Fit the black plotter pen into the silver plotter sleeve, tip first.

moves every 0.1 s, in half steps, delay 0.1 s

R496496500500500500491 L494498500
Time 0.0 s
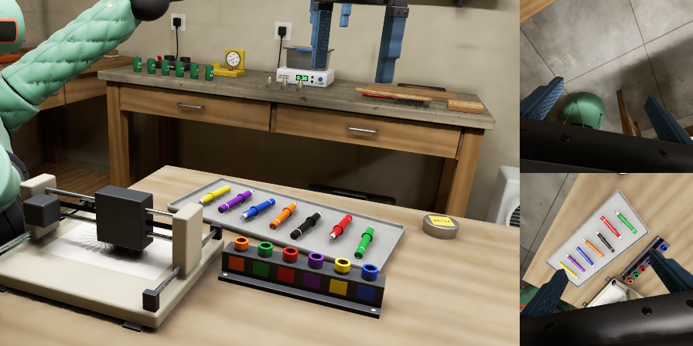C520 R529519401500600500553500415110e425490333 L547510570500600500553500415110e428499563

R496500500502504502500
R494504500504512504481e518512494
R490514500508524506500
R484524498512540512491e514524482
R480532496516552516500e512532474
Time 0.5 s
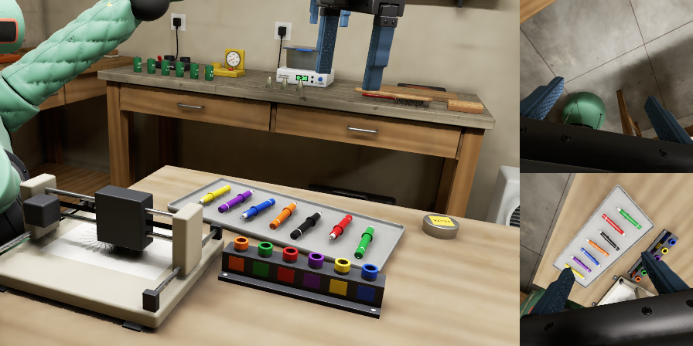C520 R527523400495600506536508407081e425493330 L547510570500600500553500415110e428499563

R480538494520562518491e516554456
R478540496522566520500e506550458
R480540496522566522491e500552458
R482536498522566520500e496556456
R484538498522568522491e496574446
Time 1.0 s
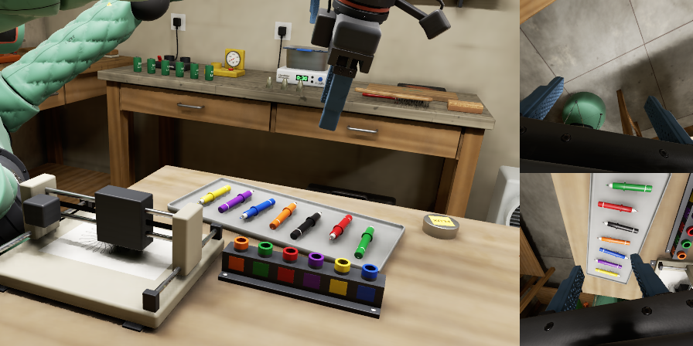C520 R523535399488594532474528408063e422507318 L547510571500600500553500415110e428499564

R484536496522568522500e500588442
R486534498522566520500e484570454
R488532498520564520490
R488532498520566520500
R490530498520566520491e446514484
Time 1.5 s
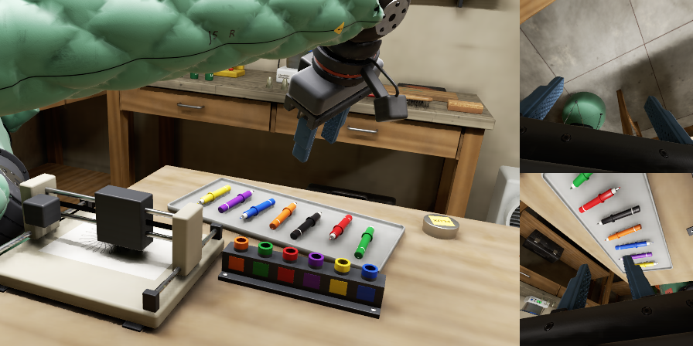C520 R520545398498583555420531449045e411519308 L547510571500600500553500415110e428499564

R490532494522566520500e464562464
R494534492522566520496e476594452
R496532492522566520500e476590458
R494530496520566520500e466562472
R494528498520564520500e454522490
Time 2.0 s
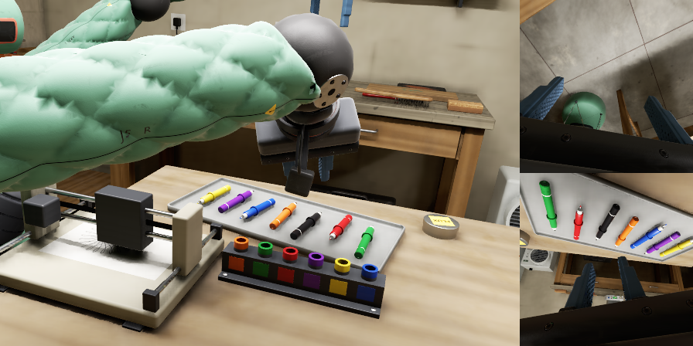C520 R519555396521572566402517513032e399537298 L547510570500600500553500415110e428499563

R496524498518560518500e446482506
R498522494516550514500e454470512
R498516494512536510500e474486506
R498512496508524508500e494506498
R498506498504514504500e504508498
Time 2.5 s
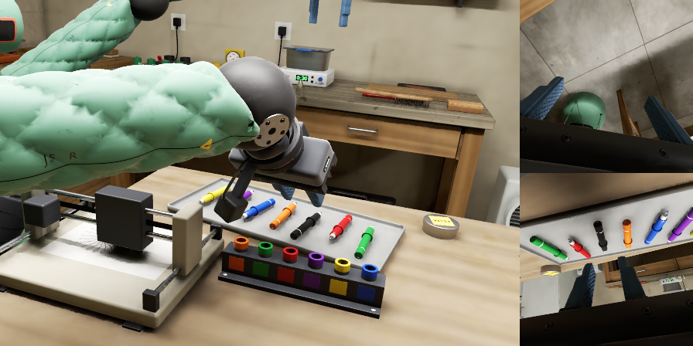C520 R519561395539568563415500552032e388534299 L547510571500600500553500415110e429500563

R498500500
hold
hold
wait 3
R496494502
R496492502
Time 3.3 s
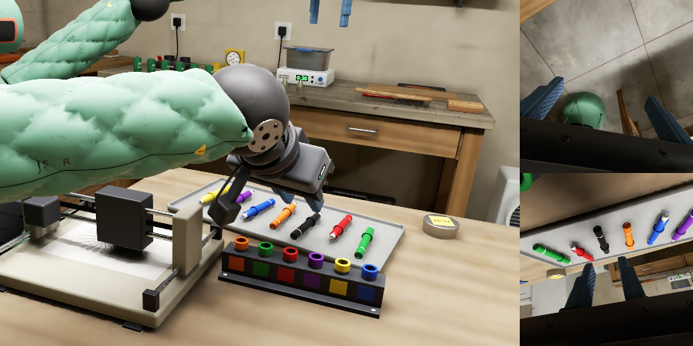C520 R519561395540568562416500554032e387535299 L547510570500600500553500415110e429500563

hold
hold
hold
R498508500500500500491
R498520500
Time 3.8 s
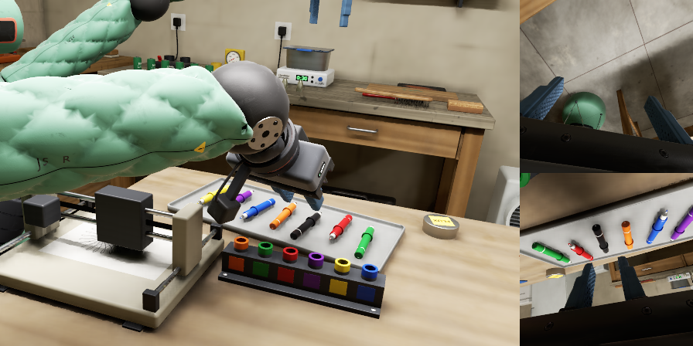C520 R519562395540568562416500554032e387535299 L547510571500600500553500415110e429500563

R498528500
R498532500
R498528500
R498522498
R498512500
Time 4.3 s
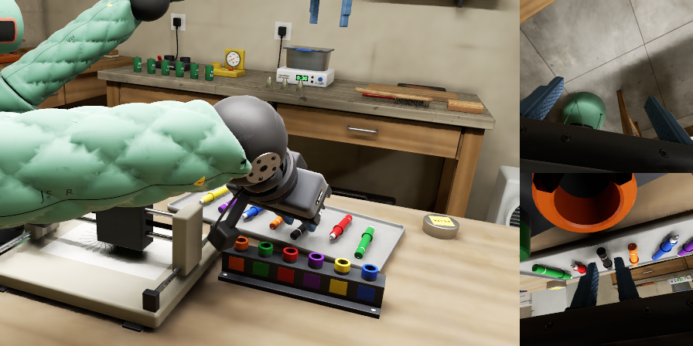C520 R519570395540568562416500554023e387536299 L547510570500600500553500415110e429500563

R498506500
R496502500
hold
hold
R498496502500500500477
hold
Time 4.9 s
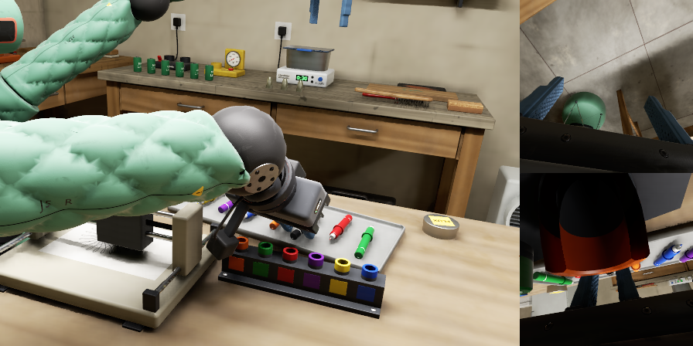C520 R519572395540568562416500554023e387536299 L547510570500600500553500415110e429500563

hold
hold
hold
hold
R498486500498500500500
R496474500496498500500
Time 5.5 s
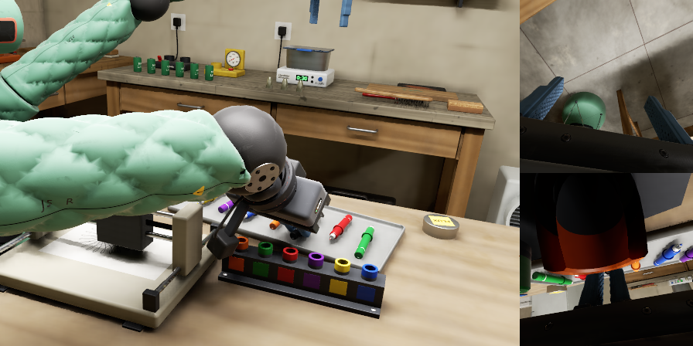C520 R519571395539568562416500554009e387536299 L547510570500600500553500415110e429500563

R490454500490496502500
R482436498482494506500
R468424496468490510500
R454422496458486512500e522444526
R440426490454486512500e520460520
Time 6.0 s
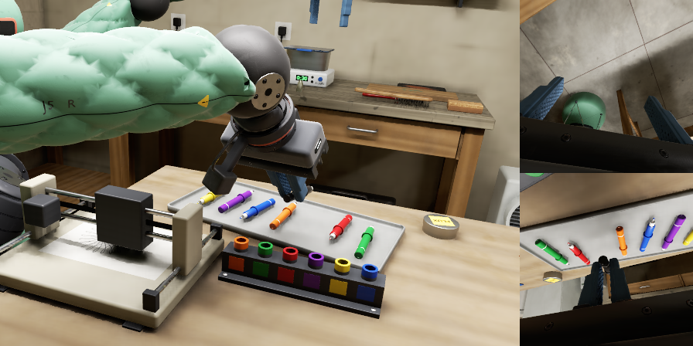C520 R512554394530583546412506547010e388524304 L547510571500600500553500415110e429500563

R432438483452484514500e522474512
R424444475450484514500e514472514
R420456471452484514500e508480510
R416464467450484514500e504484508
R418472463452486514500e490470518
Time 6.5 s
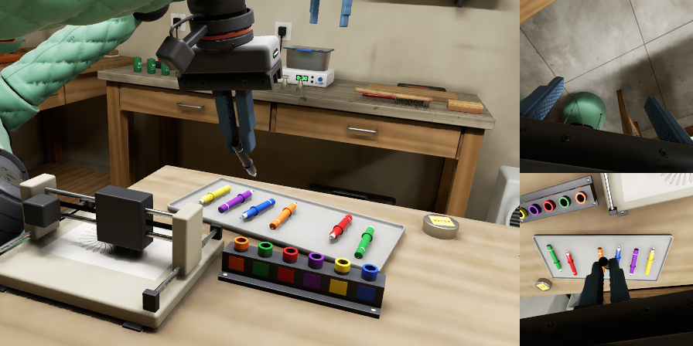C520 R492541387516598508405513528009e387518307 L547510571500600500553500415110e429500563

R424480463452486516500e476454530
R430486467450486514500e472450534
R436490473450484514500
R444496480452484514500
R456502486452486514500
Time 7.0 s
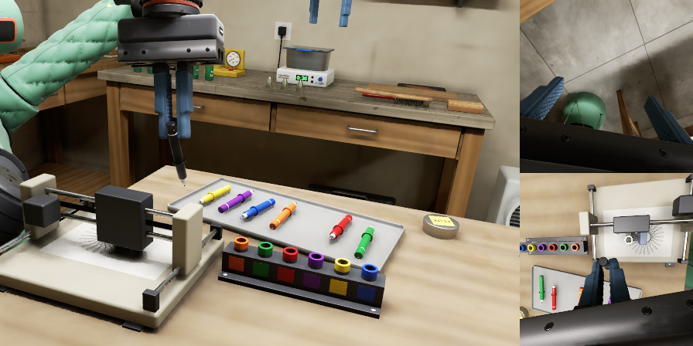C520 R475538379506593464401510509009e378506316 L547510571500600500553500415110e429500563

R466502492454486514500
R474502498458488512500
R482504502464490510500
R488506504472492508500
R490508502478492506500e526478516
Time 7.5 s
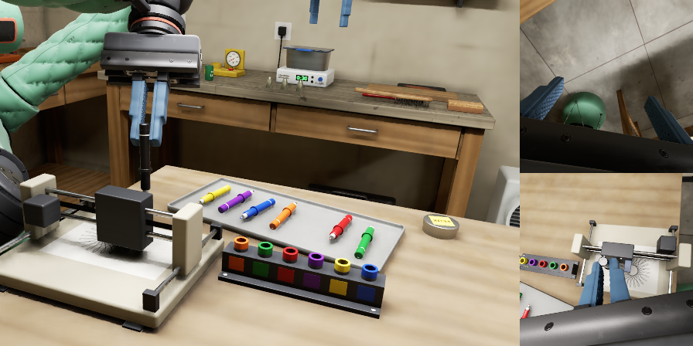C520 R469540378503574433400501496009e378494325 L547510571500600500553500415110e429500563

R492508500488496504500e520492504
R492508498
R494504498500500500500
R496500500
hold
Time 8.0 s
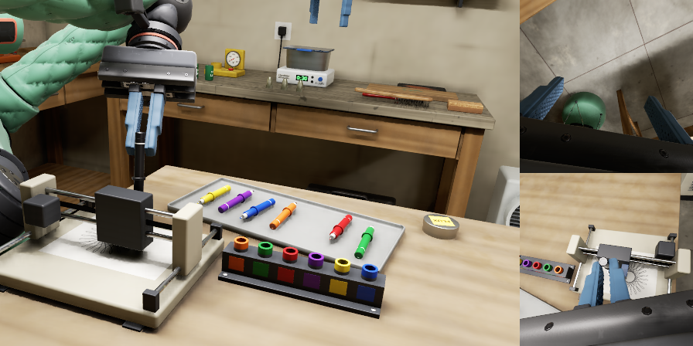C520 R468542378503571429400499494009e379494326 L547510571500600500553500415110e429500563

hold
R498496498504500500500
R498496496510500500500
R496496494516500498500
R496498492520502498500
R498498496520502500500
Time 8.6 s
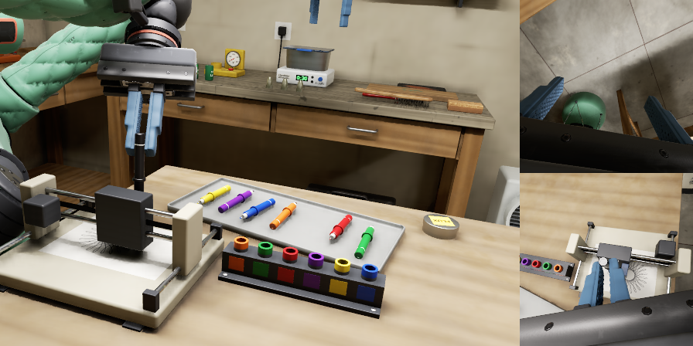C520 R468542377504577436400500494009e377499321 L547510570500600500553500415110e429500563

R498498500516500500500
R498498502510500500500
R498498500506500500500
hold
hold
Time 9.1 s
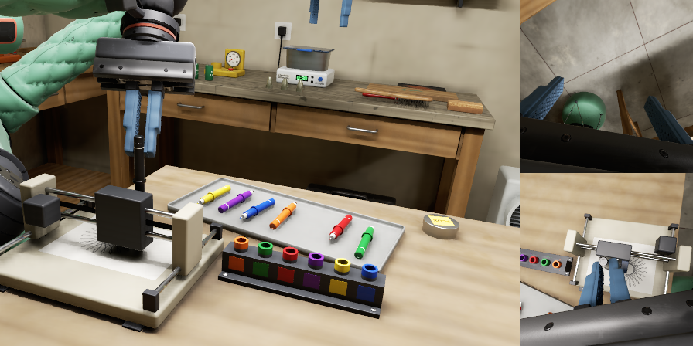C520 R468542376503584445400500495009e376503318 L547510571500600500553500415110e429500563

hold
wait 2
R496500502
R496504502
R496506500
R498508500
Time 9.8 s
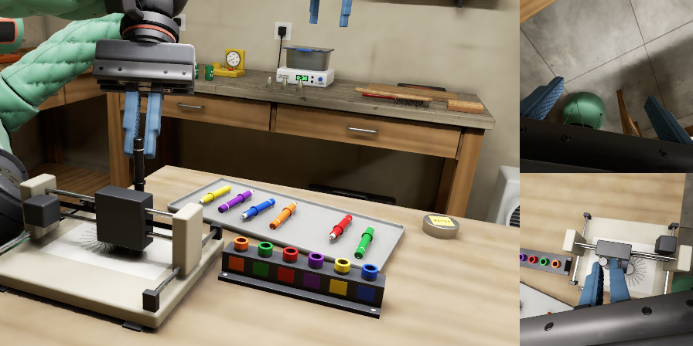C520 R468543377503583445400500495009e376503318 L547510570500600500553500415110e429500563

R498508502
R496508502
R496506500
R498506500
R498508500
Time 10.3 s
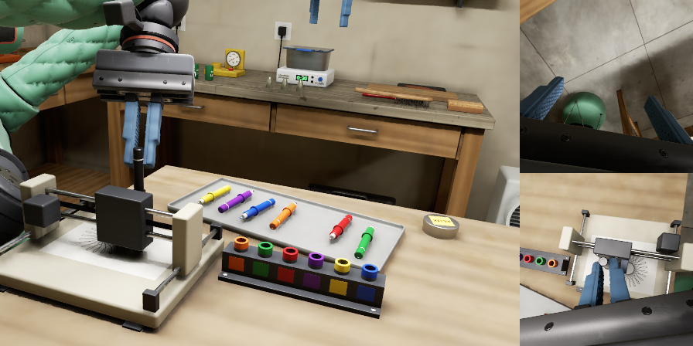C520 R468546377503583445400500495009e377503318 L547510571500600500553500415110e429500563

R498508500e518506492
R496508502e516504492
R496508500
R496506500
R498506502
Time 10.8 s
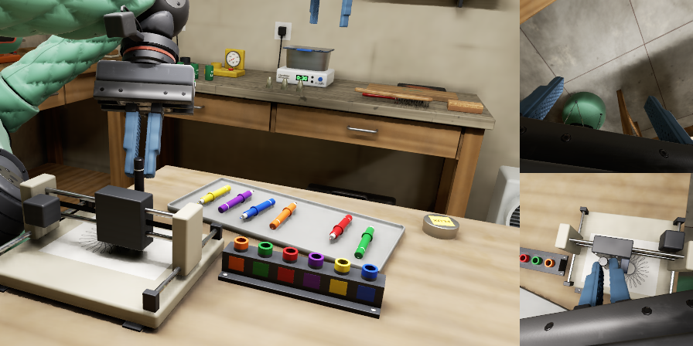C520 R468549377503584445400500495009e378505317 L547510570500600500553500415110e429500563

R498508502
R498508500502500500500
R496508500
R496508500
hold
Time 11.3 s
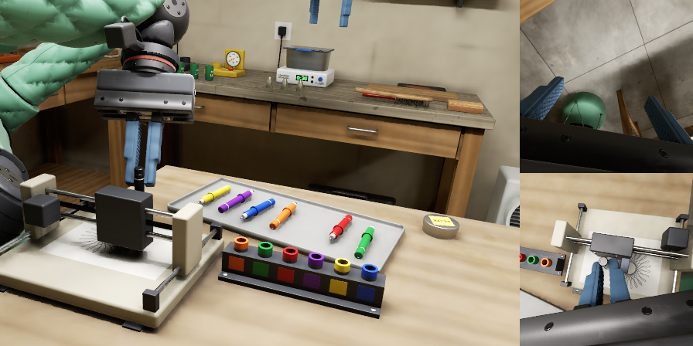C520 R468552377503584445400500495009e378505316 L547510570500600500553500415110e429500563

R498502500
hold
hold
R498500500500500500511
hold
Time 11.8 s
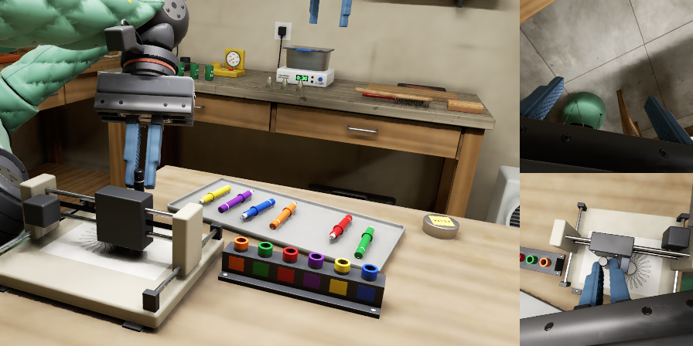C520 R468552377503583445400500495009e378505316 L547510570500600500553500415110e429500563

hold
R498498500
hold
R496494502
R496492504
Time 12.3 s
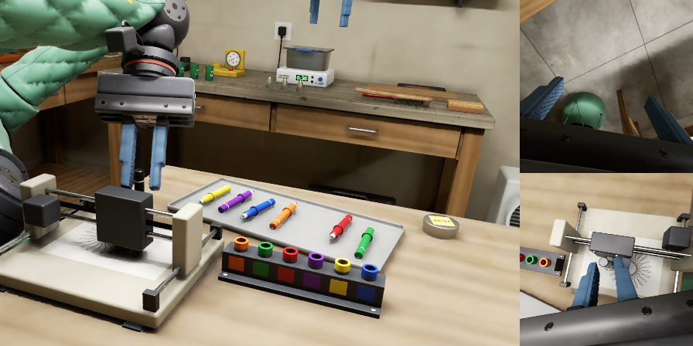C520 R468552377503584445400500495020e378505316 L547510570500600500553500415110e429500563

R496486508
R496474514
R496462522500500500529
R496450528e518474518
R496440530e518470522
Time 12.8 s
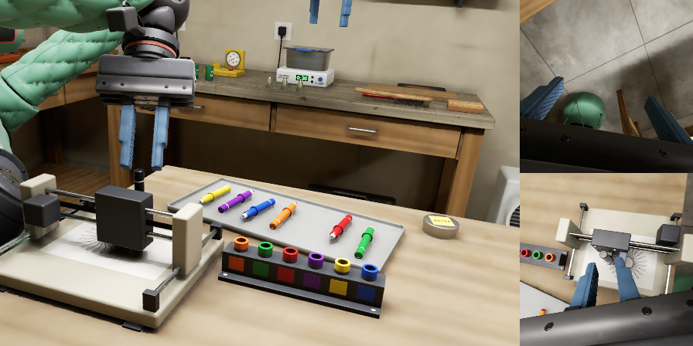C520 R468545381503584445400500495046e379500320 L547510571500600500553500415110e429500563

R496430532e514464528
R496428532e528474518
R496436526e528480514
R498450518e514476520
R496466512e504476520
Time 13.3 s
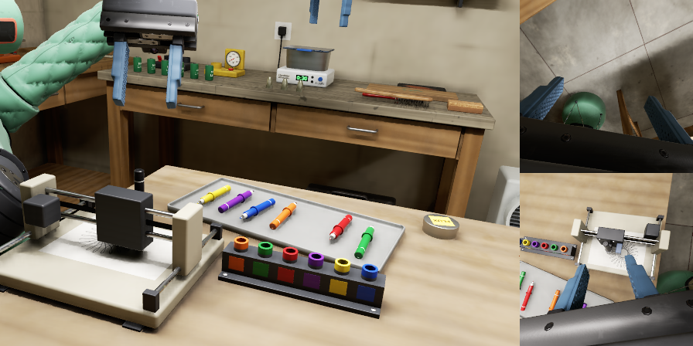C520 R468528388503584445400500495049e381494325 L547510570500600500553500415110e429500563

R496476510e504482516
R496488504e508490508
hold
R498498500
hold
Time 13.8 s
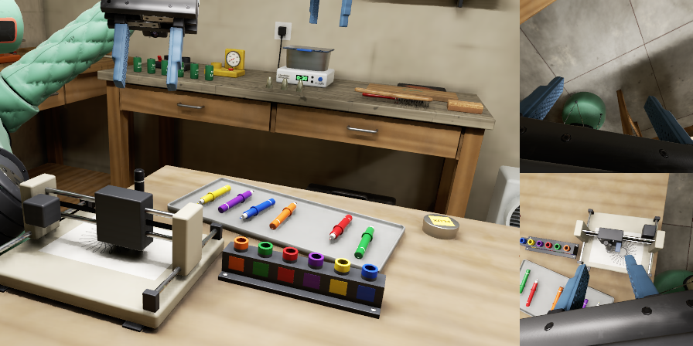C520 R467525390503584445400500495049e380491327 L547510570500600500553500415110e429500563

hold
hold
hold
R496498500
hold
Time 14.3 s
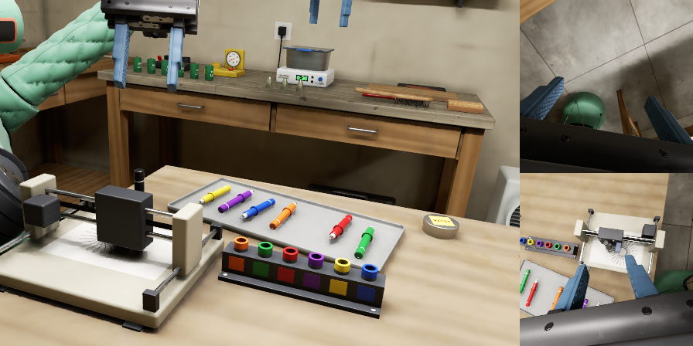C520 R467525390503584445400500495049e380491327 L547510571500600500553500415110e429500563

hold
R496496500
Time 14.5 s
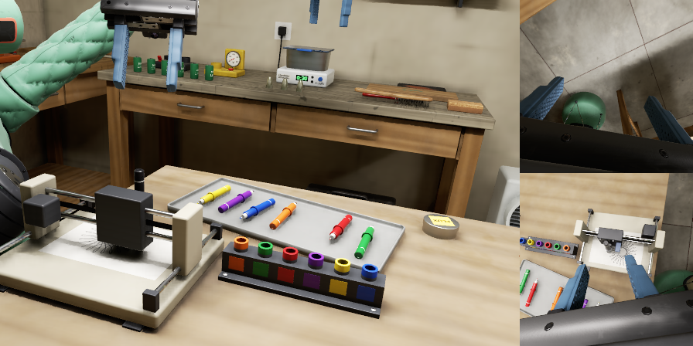C520 R467525390503584445400500495049e380491327 L547510570500600500553500415110e429500563

done
